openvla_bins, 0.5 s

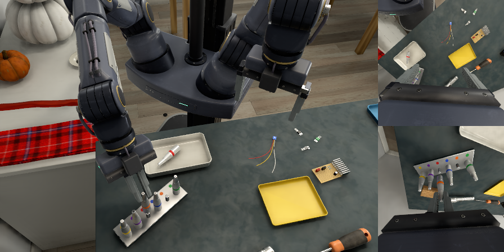R -103 149 638, 27 87 42, 83 -43 36, 12. L 163 -47 616, -1 63 78, 88 37 -29, 110. Camera 1573, 1 -63 -78

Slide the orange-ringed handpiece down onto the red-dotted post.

128 134 136 128 128 128 20 128 128 128 128 128 128 255
